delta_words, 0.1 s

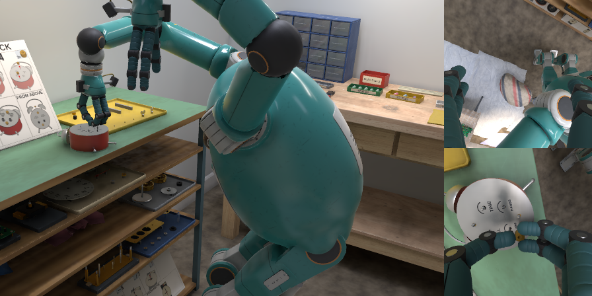R -338 482 1398, -1 100 1, 74 1 -67, 2, tips 0 -11 129, 12 7 130, -12 7 130. L -130 231 991, 0 100 0, 11 0 99, 126, tips 0 75 145, 12 -74 147, -12 -74 147. Base. Camera 559, 2 36 93, 100 -6 0

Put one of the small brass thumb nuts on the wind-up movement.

R right 6 down 3 away 8 tipaway 0 close 1t500502499i500498499m500498499 L right 0 B500500500
